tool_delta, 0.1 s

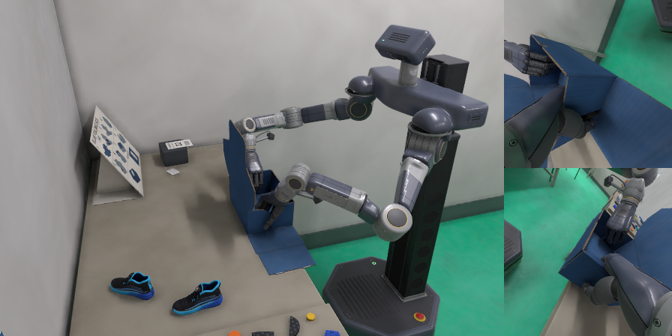R -4 795 1387, -5 100 -1, 29 0 -96, 4, tips 16 47 120, 21 65 124, 4 66 124, -13 66 121, -27 68 109. L 29 807 1145, -47 83 -29, 15 -25 -96, 0, tips 16 -37 124, 22 -51 126, 5 -48 123, -12 -46 121, -27 -49 109. Base. Camera 816, -1 46 89, 100 2 0

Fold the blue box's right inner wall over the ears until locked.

R500502500500500500496t502519491i500488496m500496498r500497499l500499500 L501499501500500500500t502480492i499509497m500505497r500501500l499500500 B500500500
